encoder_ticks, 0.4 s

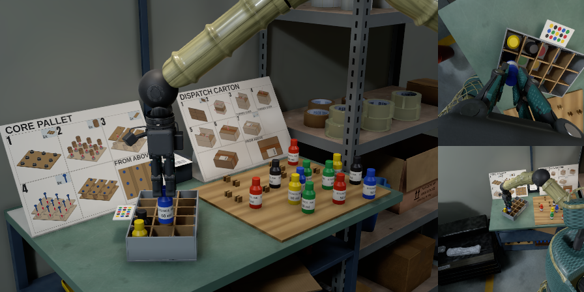R joints 125 -13 11 72 -2 -53 -3, 882 24 175, -2 0 -100, 36 -93 0, 19. Torso joints 731. Base. Camera 368 1043 670, 33 -88 -33, -94 -35 0
3467,1899,2170,2868,2027,1449,2009,19,731,0,0,2048

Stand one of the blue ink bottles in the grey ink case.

3454,1891,2171,2849,2030,1448,2015,15,731,0,0,2048
